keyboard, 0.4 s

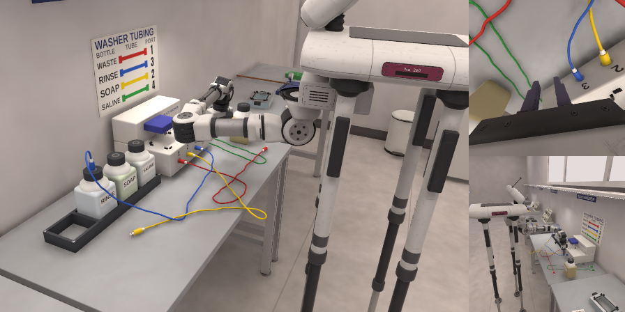R -46 707 1613, -9 99 10, -76 0 -65, 28. Base. Camera 823, 2 45 89, 100 -4 0

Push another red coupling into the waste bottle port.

> d44 f3 w17 i4 e15 j2 z3
